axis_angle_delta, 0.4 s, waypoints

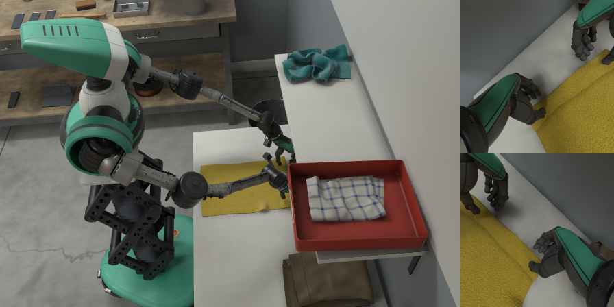R 617 -93 815, -12 8 -99, 97 21 -10, 28, tips 15 25 124, 21 69 125, 4 69 125, -12 69 122, -27 71 109. L 627 70 813, -12 -10 -99, -97 22 10, 28, tips 15 -25 124, 21 -68 126, 4 -69 125, -13 -69 122, -28 -71 109. Base. Camera 393 -1133 2241, 1 67 -74, 100 -7 -6

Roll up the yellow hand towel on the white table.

right position: 0.1 0.0 -1.4; rotation: -0.29 0.92 0.25 1.1; gripper: 2.8; thumb: 0.0 0.0 0.0; index: 0.0 0.1 0.0; middle: 0.0 0.0 0.0; little: 0.0 0.0 0.0
left position: 0.0 -0.1 -1.4; rotation: 0.26 0.97 0.03 1.0; gripper: 2.9; thumb: 0.0 0.0 0.0; index: 0.0 0.0 0.0; middle: 0.0 0.0 0.0; ring: 0.0 0.1 0.0; little: 0.0 0.0 0.0
base: 0.0 0.0 0.0
